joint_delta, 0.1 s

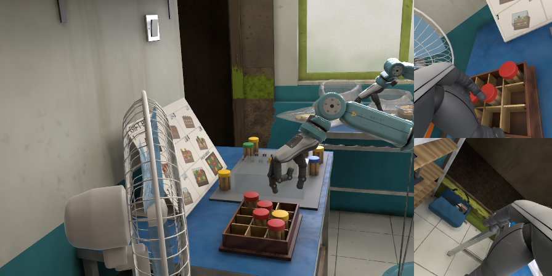R joints -26 42 16 144 32 -76 26, 316 -332 869, -6 0 -100, 100 0 -6, 96, tips 15 -12 123, 21 106 124, 4 106 125. L joints 9 45 21 97 26 -78 29, 449 585 890, 1 0 -100, -76 -65 -1, 33, tips 15 -13 124, 15 -80 126, 6 -43 73. Torso joints 308. Base. Camera 222 1514 1300, 41 -87 -28, -91 -41 -6

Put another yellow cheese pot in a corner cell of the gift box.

L476479478593506468505501t500501500i500500500m500500500 B500500500
